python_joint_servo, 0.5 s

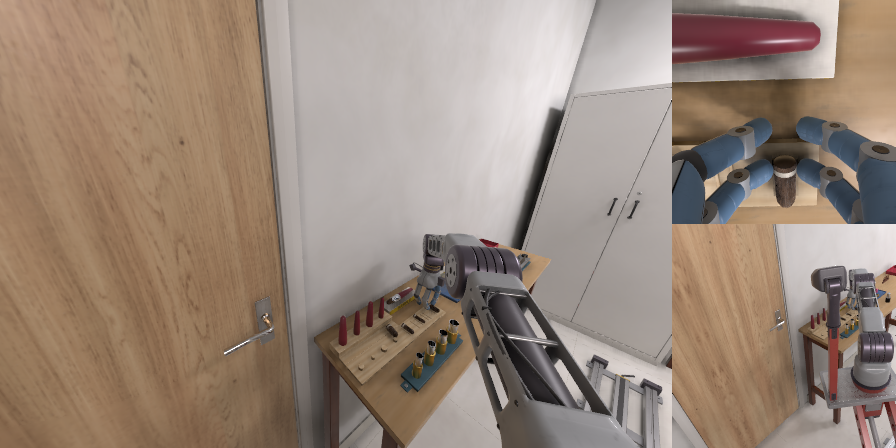R joints 12 72 40 0 68 40, 1018 -158 18, 0 0 -100, 62 -78 0, 18, tips 18 -16 147, 18 17 146, -18 18 146, -18 -17 147. Torso joints 463. Base. Camera 279 191 617, 94 1 -34, 1 -100 0
arm.servo_j([0.204, 1.263, 0.699, -0.001, 1.181, 0.695])
arm.gripper.move(0.018)
arm.move_thumb(0.018, -0.016, 0.147)
arm.move_index(0.018, 0.017, 0.146)
arm.move_middle(-0.018, 0.018, 0.146)
arm.move_ring(-0.018, -0.017, 0.147)
torso.move(0.463)
base.move(0.000, 0.000, 0.000)

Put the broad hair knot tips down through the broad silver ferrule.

arm.servo_j([0.204, 1.265, 0.699, -0.001, 1.179, 0.695])
arm.gripper.move(0.002)
arm.move_thumb(0.018, -0.007, 0.147)
arm.move_index(0.018, 0.010, 0.146)
